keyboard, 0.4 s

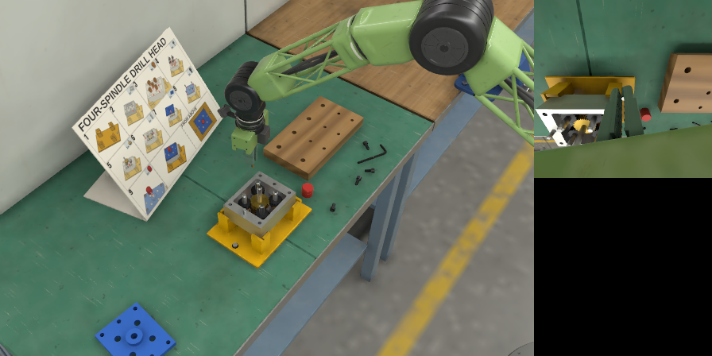R -37 1108 1018, 0 100 0, 39 0 92, 6. Base. Camera 1202, 0 75 66, 100 0 0

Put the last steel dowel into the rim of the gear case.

> d41 r44 s54 q2 x6
